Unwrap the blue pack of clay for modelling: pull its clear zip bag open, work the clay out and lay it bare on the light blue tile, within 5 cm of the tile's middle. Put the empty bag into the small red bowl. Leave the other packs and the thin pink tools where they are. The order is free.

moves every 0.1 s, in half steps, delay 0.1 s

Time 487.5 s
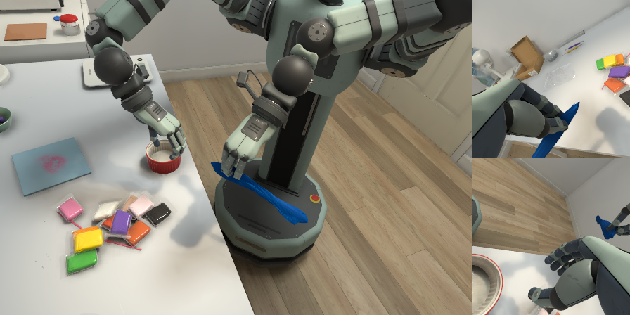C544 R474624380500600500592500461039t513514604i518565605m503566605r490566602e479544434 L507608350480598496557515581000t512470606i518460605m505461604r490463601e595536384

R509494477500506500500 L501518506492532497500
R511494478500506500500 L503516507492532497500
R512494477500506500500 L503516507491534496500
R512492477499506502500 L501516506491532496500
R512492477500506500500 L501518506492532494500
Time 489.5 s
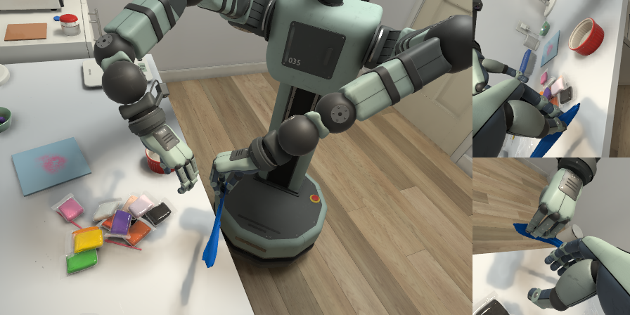C544 R483618352500600501581501442040t513513604i518565605m503566605r490566602e483552426 L507628355485598484595510471000t510469606i518460605m505461604r490463601e596549375

R511494478500506500500 L500516507492534494500
R509494477500506500500 L500518507492532494500
R512492477498506499500 L503518507491532496500
R511492478500506500500 L503516507491532496500
R511492481499506502500 L501514506492528497500
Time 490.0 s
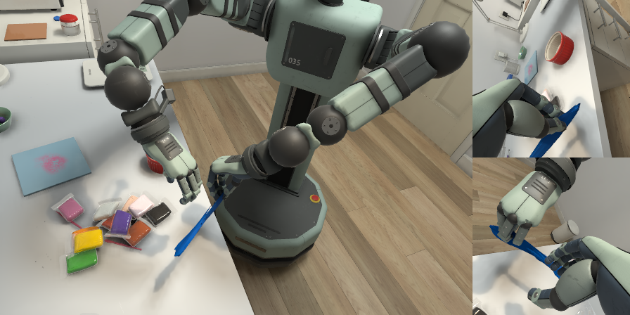C544 R485617345500600501578500437040t513513604i518565605m503566605r490566602e483556423 L507633356484597481582502443000t510469606i518460605m505461604r490463601e591552375

R508496489 L501508506496518499500
hold
hold
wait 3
R502500504 L500500500
hold
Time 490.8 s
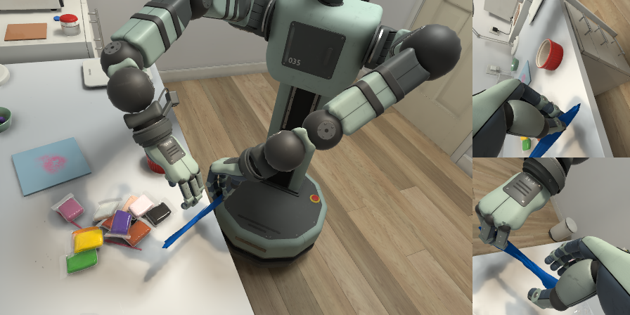C544 R486616344500600500577500436040t513513604i518565605m503566605r490566602e484557423 L506634356483597481577501437000t510469605i518460605m505461604r490463601e589553375

L500498503
hold
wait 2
R517512493500494500500i500499500m500499500r500499500
R533526485500490500500t500504500i500496500m500496500r500496500
R541534480500488500500i500498500m500499500
